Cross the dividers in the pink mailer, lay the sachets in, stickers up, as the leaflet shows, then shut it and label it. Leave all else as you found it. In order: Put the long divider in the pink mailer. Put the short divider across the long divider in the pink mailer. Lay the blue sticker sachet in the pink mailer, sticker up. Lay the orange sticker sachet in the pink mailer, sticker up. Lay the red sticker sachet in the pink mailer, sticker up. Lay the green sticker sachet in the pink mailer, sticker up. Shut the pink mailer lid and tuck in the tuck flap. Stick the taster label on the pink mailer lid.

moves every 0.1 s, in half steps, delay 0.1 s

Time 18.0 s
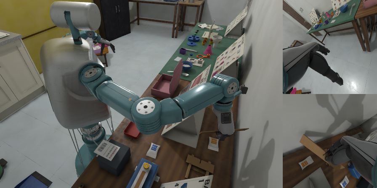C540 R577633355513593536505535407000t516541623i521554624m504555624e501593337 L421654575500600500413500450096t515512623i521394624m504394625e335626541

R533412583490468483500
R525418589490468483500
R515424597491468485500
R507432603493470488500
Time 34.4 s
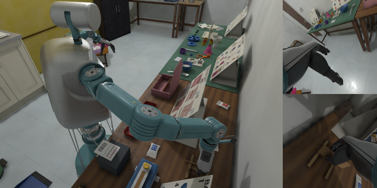C540 R562676336514595527457530415000t516543622i521555623m504557624e499598335 L421654575500600500413500450096t515512623i521394624m504394625e335626541

Rt500508497i499494498m500497499
Rt500506498i499495499
Rt500504499i500496499m500498500
Rt500503499i500497499m500499500
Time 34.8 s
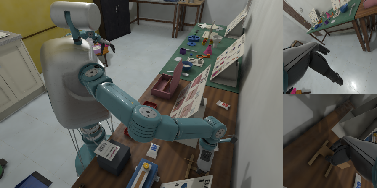C540 R562675337515594529457533416000t516542622i521555624m504557624e498598334 L421654575500600500413500450096t515512623i521394624m504394625e335626541

Rt500503499i500498499
hold
Rt500505499i500496499
Rm500498499
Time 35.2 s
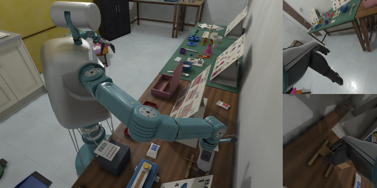C540 R562675337515595529457533416000t516541622i521556624m504557625e498598334 L421654575500600500413500450096t515512623i521394624m504394625e335626541

hold
Rt500506498m500497499
Ri499495498
hold
